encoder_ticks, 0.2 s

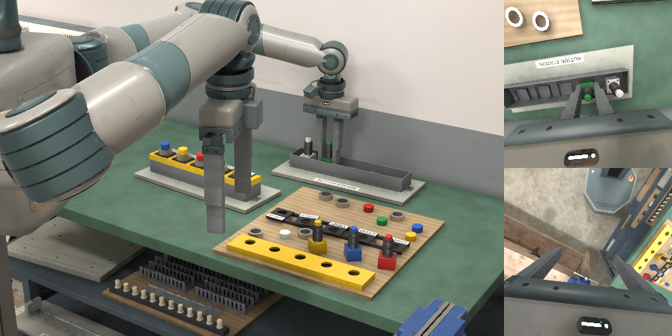R joints 112 39 -86 116 -67 98 -102, 495 -165 311, 0 0 -100, 0 100 0, 128. L joints 93 82 -105 79 93 -78 69, 495 711 41, 0 0 -100, -95 31 0, 28. Torso joints 710. Base. Camera 807 -1221 820, -24 89 -38, 97 25 0
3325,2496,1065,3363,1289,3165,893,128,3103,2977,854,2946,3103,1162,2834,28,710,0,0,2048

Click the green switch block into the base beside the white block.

3325,2492,1065,3359,1289,3166,892,128,3092,2969,834,2934,3112,1190,2828,0,710,0,0,2048
